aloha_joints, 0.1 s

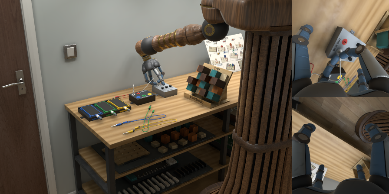R joints 100 83 -89 134 86 -96 -57, 411 -497 283, 0 0 -100, 0 100 0, 195, tips 0 -110 179, 109 0 179, 0 109 179, -109 0 179. L joints 30 69 -89 49 96 -91 106, 759 236 63, -34 -28 -90, 3 -96 29, 2, tips 0 10 162, 116 0 177, 6 -12 164, -115 0 177. Torso joints 405. Base. Camera -1331 1165 938, 85 -34 -39, -38 -93 -1
[0.530, 1.205, -1.554, 0.849, 1.669, -1.582, 1.856, 0.01, 0.000, 0.010, 0.162, 0.116, 0.000, 0.177, 0.006, -0.012, 0.164, -0.115, 0.000, 0.177, 1.753, 1.443, -1.545, 2.336, 1.494, -1.677, -0.993, 1.00, 0.000, -0.110, 0.179, 0.109, 0.000, 0.179, 0.000, 0.109, 0.179, -0.109, 0.000, 0.179, 0.405, 0.000, 0.000, 0.000]

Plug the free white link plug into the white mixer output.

[0.528, 1.218, -1.582, 0.893, 1.624, -1.574, 1.932, 0.00, -0.002, -0.011, 0.142, 0.115, 0.000, 0.177, 0.003, 0.023, 0.125, -0.115, 0.000, 0.177, 1.752, 1.443, -1.545, 2.336, 1.494, -1.677, -0.993, 1.00, 0.000, -0.110, 0.179, 0.109, 0.000, 0.179, 0.000, 0.109, 0.179, -0.109, 0.000, 0.179, 0.405, 0.000, 0.000, 0.000]
